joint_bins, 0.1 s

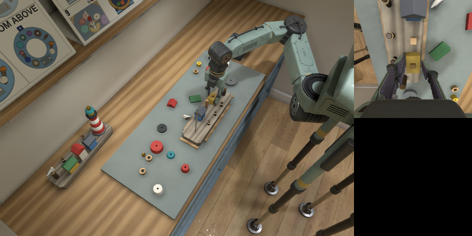R joints 63 99 -79 128 104 -93 -23, 595 14 83, 0 -1 -100, 100 0 0, 41. Torso joints 619. Base. Camera 320 730 977, 32 -48 -82, -84 -54 -1

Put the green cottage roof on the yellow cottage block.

127 131 133 124 134 125 133 87 128 128 128 128
